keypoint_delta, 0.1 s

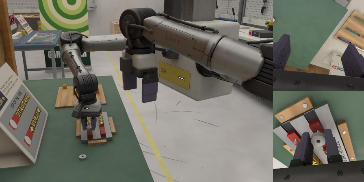R -187 495 973, 1 100 0, -100 1 6, 24. L 7 242 678, 0 100 0, 47 0 -88, 94. Base. Camera 551, 0 34 94, 100 0 0

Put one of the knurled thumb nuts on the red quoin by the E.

R501505498488500500508500499 L500500500 B500500500
